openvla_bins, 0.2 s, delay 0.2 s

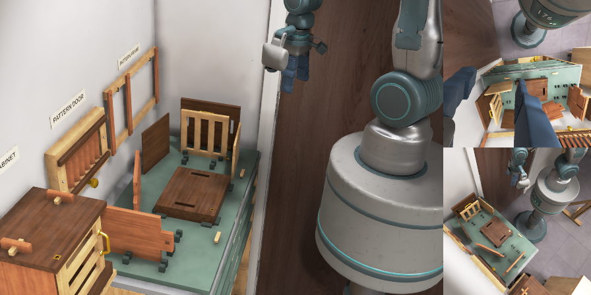R 184 -167 1381, -8 84 53, -60 38 -70, 72. Base. Camera 967, 5 -85 -52

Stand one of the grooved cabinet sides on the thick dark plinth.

104 155 123 134 118 133 85 128 128 128
